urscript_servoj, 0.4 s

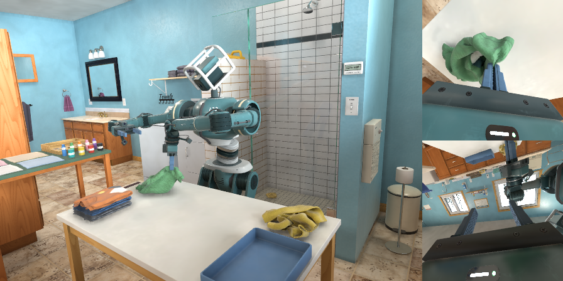R joints 27 81 -26 107 164 -62 -84, 408 -241 1148, 14 99 -10, -99 14 -1, 70. L joints 95 13 -96 111 89 -78 56, 347 -38 984, 5 -10 -99, 67 74 -4, 3. Torso joints 423. Base. Camera 1258 973 1382, -76 -62 -20, -63 78 -5
servoj([0.4707, 1.4106, -0.4593, 1.8632, 2.8693, -1.0831, -1.4634]) # right
rq_move(92) # right
servoj([1.6590, 0.2290, -1.6774, 1.9357, 1.5583, -1.3696, 0.9777]) # left
rq_move(248) # left
set_torso([0.423])
set_base([0.000, 0.000, 0.0000])

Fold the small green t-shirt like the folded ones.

servoj([0.4645, 1.4106, -0.4611, 1.8634, 2.8701, -1.0816, -1.4719]) # right
servoj([1.8080, 0.2655, -1.6287, 2.0207, 1.5854, -1.4787, 0.8357]) # left
rq_move(255) # left
set_torso([0.426])
